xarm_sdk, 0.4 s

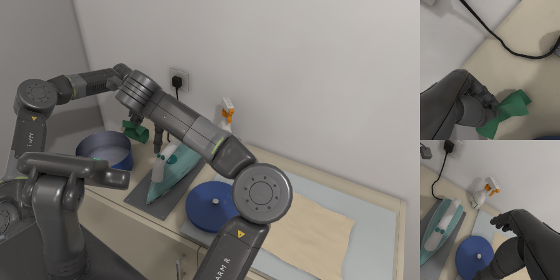R 430 82 297, 0 0 -100, 100 0 0, 96, tips 15 -12 123, 21 106 124, 4 106 125, -13 107 122, -28 104 102. L 606 428 58, -36 5 -93, -93 -8 36, 0, tips 14 -38 125, 21 -50 126, 4 -49 126, -13 -47 122, -27 -49 109. Camera -12 -327 836, 62 41 -68, 58 -81 4
right.set_servo_cartesian([430.4, 81.5, 297.3, -179.9, 0.1, 89.9])
right.set_gripper_position(850)
right.move_thumb(14.9, -12.0, 123.1)
right.move_index(21.1, 105.6, 124.2)
right.move_middle(3.9, 106.3, 125.3)
right.move_ring(-12.6, 106.7, 121.6)
right.move_little(-28.2, 104.3, 102.2)
left.set_servo_cartesian([605.9, 428.5, 57.9, 158.9, 4.5, -86.8])
left.set_gripper_position(0)
left.move_thumb(14.1, -37.6, 125.2)
left.move_index(21.3, -50.3, 125.6)
left.move_middle(4.3, -48.8, 126.3)
left.move_ring(-12.5, -46.8, 121.9)
left.move_little(-27.1, -49.2, 109.3)

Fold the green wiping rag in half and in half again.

right.set_servo_cartesian([429.0, 82.0, 297.8, -179.9, 0.1, 89.9])
left.set_servo_cartesian([624.7, 430.7, 41.5, 163.9, 5.7, -86.9])
left.move_thumb(15.1, -47.1, 122.3)
left.move_index(20.9, -44.7, 124.4)
left.move_middle(4.6, -45.2, 124.4)
left.move_ring(-12.5, -47.4, 121.9)
